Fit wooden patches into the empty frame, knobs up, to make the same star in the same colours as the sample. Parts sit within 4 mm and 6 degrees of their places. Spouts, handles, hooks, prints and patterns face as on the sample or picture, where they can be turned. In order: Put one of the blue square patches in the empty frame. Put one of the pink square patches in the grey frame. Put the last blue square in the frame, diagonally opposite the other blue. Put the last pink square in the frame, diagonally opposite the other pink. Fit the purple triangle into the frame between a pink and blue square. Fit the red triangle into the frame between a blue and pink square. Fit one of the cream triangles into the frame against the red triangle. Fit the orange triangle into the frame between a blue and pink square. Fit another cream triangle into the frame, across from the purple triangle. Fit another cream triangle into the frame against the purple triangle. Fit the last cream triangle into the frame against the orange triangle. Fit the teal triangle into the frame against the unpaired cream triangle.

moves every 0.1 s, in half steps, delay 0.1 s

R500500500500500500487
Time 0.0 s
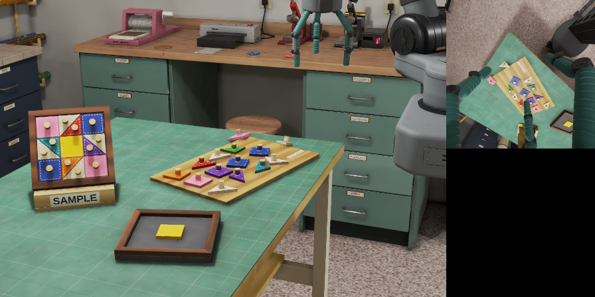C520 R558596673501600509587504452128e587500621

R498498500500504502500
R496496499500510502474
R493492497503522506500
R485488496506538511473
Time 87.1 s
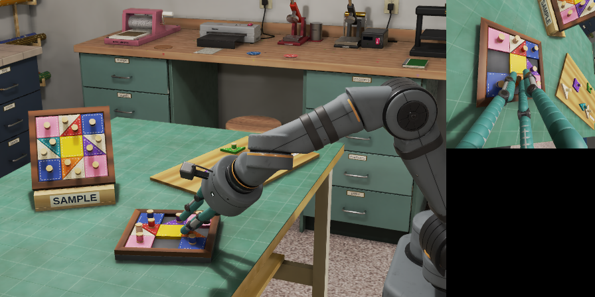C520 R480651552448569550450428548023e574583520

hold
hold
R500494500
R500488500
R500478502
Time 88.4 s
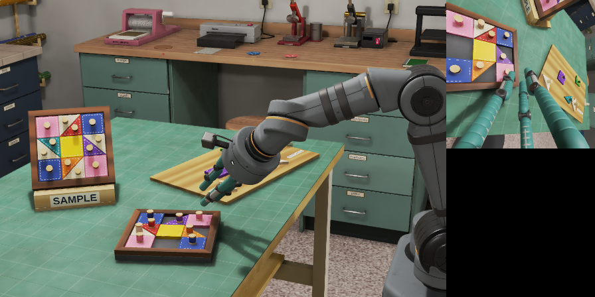C520 R493644576450570551451429550027e585578527

R551498593500506498500
R551500593500506498500
R551498593
R554498595498504498500
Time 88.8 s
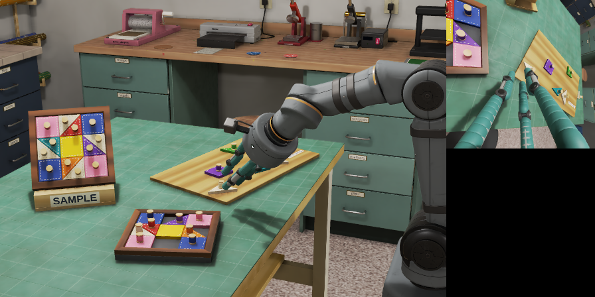C520 R504644596452571552452429552027e588577529

R554498595498506498500
R552498595500506498500
R551498593e487504532
R551500593500504498500
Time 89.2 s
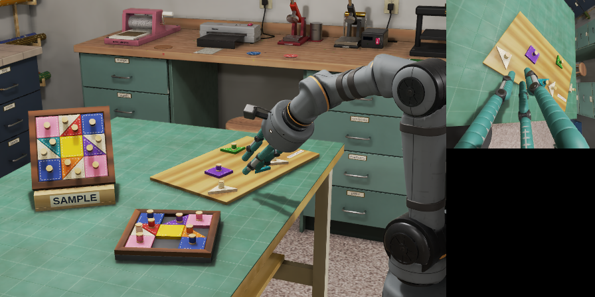C520 R515643617455572553454431555027e585577534

R555500592500506498500
R552500595
R549502593500504500500e478506552
R544502584500504500500e476506552
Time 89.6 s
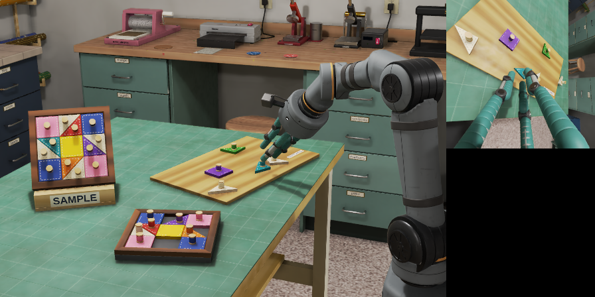C520 R525643635457573553455431557027e583578542

R532506576502504498500e480506550
R523508555e482504541
R512508537
R503508520
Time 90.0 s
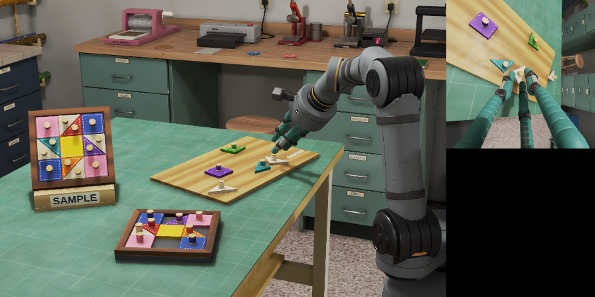C520 R531645650458573554456432558027e577580555

R499506508
R498502502
R498502500
hold
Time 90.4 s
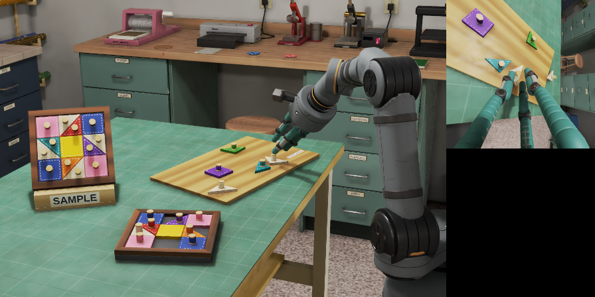C520 R531646651458573554456432558027e577580556

hold
hold
R497506505
R493512509500502500500
R490518514
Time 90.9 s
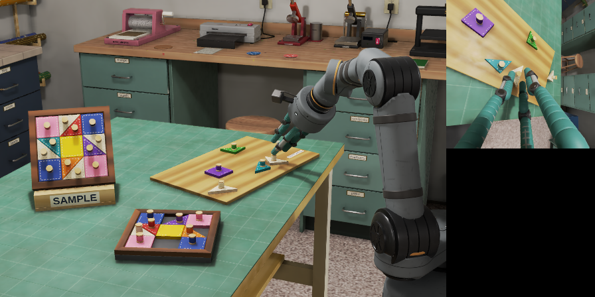C520 R530647652459573554456432558027e576581557

R488520514
R490518514
R492516511
R493510507
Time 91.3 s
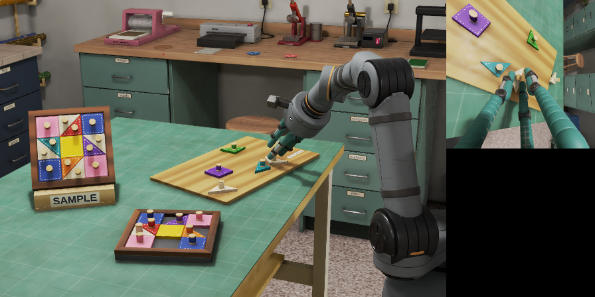C520 R528651655459573555456432559027e575582560

R497506505
R498502502
hold
hold
R500500500498500500488
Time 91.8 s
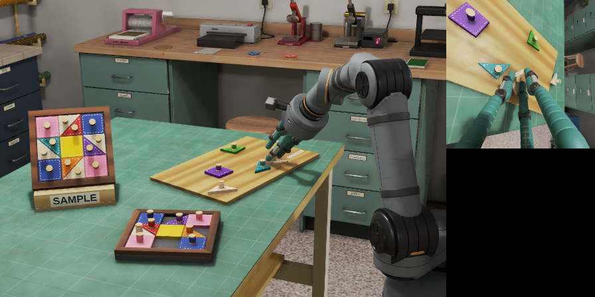C520 R528652656459573555456432558027e574582562

hold
hold
hold
hold
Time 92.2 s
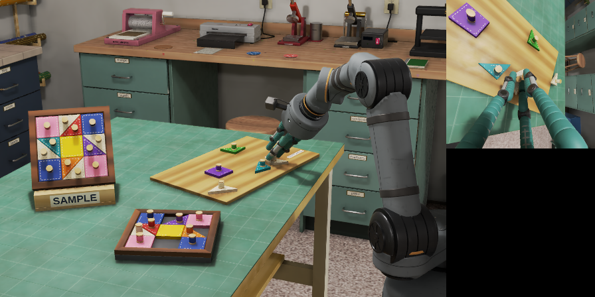C520 R528652656459573554456432559018e574582562

hold
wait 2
R500494500500500500483
R500486500
R500474498
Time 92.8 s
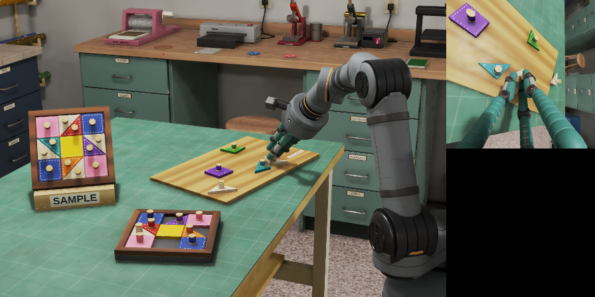C520 R528651656459573554456432559017e574582562

R497464492500498500500
R488466476500492500500
R479472457500486500500
R467484432500478500500
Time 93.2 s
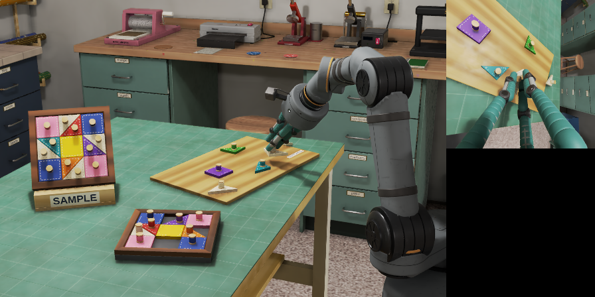C520 R526644652457573552454432557017e575580557

R458492414500472500500
R452496402500470500500
R450498401500468500500
R447500399498468500500
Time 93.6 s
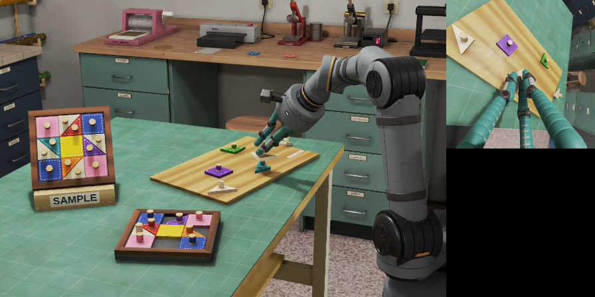C520 R517642633447573543443432546016e579578547

R449500399498468500500
R449498399498468500500e520500472
R450498401498466500500
R452498400500466500500
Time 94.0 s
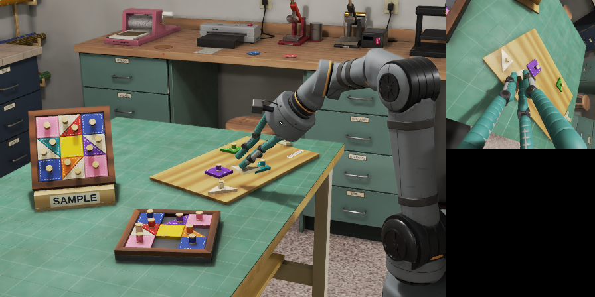C520 R506642610438573528434432531016e583578540

R450498401500468500500
R449498399498468500500
R451498398498468500500
R449498399498468500500
